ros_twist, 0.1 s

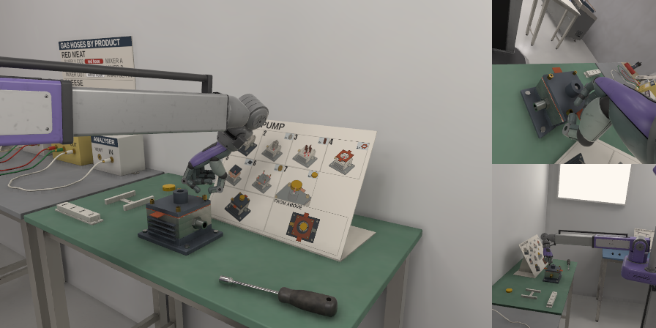R 744 78 927, 1 2 -100, -65 76 1, 4, tips 18 32 104, 18 64 105, 7 36 86, -8 32 78, -18 32 70. Base. Camera 194 -651 1235, 67 70 -25, 72 -69 -1

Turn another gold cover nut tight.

twist: {linear: {x: -0.002, y: 0.005, z: -0.034}, angular: {x: -0.04, y: -0.16, z: 0.97}}
gripper: {position: 0.004}
thumb: {thumb_x: 0.000, thumb_y: 0.000, thumb_z: 0.000}
index: {index_x: 0.000, index_y: 0.000, index_z: 0.000}
middle: {middle_x: 0.000, middle_y: 0.000, middle_z: 0.000}
ring: {ring_x: 0.000, ring_y: 0.000, ring_z: 0.000}
little: {little_x: 0.000, little_y: 0.000, little_z: 0.000}
cmd_vel: {linear: {x: 0.000, y: 0.000}, angular: {z: 0.00}}
